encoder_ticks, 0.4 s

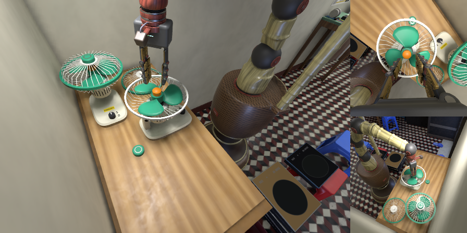R joints -11 8 18 80 -1 73 133, 603 108 277, 1 -2 -100, 85 -52 2, 44. Torso joints 116. Camera 690 545 614, -23 -59 -78, -95 30 5
1922,2137,2257,2955,2035,2883,3557,44,116

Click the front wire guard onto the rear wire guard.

2006,2093,2275,3002,2000,2822,3208,44,116
